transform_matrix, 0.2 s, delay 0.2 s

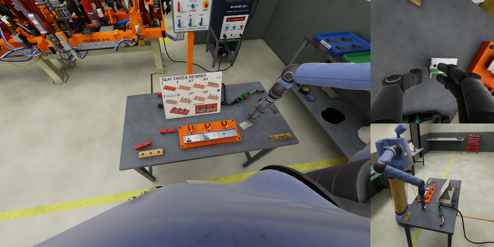R 582 -570 56, -6 15 -99, -35 92 16, 20, tips 0 -22 176, 15 21 178, -15 20 178. Base. Head -8 58. Camera 123 -20 843, 52 -7 -85, -14 -99 -1
matrix: -0.936 -0.349 -0.055 0.582 -0.353 0.924 0.149 -0.570 -0.001 0.159 -0.987 0.056; gripper: 0.020; thumb: 0.000 -0.022 0.176; index: 0.015 0.021 0.178; middle: -0.015 0.020 0.178
base: 0.000 0.000 0.000
head: -0.139 1.013

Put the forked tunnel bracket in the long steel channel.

matrix: -0.936 -0.349 -0.053 0.581 -0.353 0.924 0.148 -0.570 -0.003 0.158 -0.987 0.026; gripper: 0.019; thumb: 0.000 -0.022 0.177; index: 0.015 0.020 0.178
